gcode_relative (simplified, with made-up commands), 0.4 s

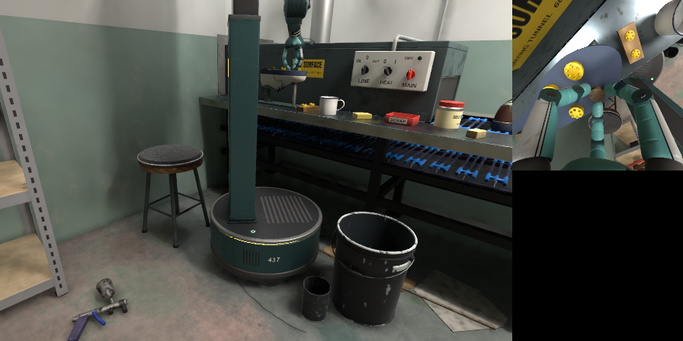R 164 339 883, 0 -1 -100, -48 -88 1, 26, tips 0 -21 152, 18 10 152, -19 11 152. Base. Camera -197 -1219 910, 11 93 -35, 99 -11 3

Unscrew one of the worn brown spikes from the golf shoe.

G91 G1 X-0.6 Y-0.8 Z1.5 A-0.2 B0.0 C-45.3 S28.1
M100 (thumb) 0.0 -0.9 0.1
M100 (index) 1.0 0.3 -0.2
M100 (middle) -1.6 0.8 0.3
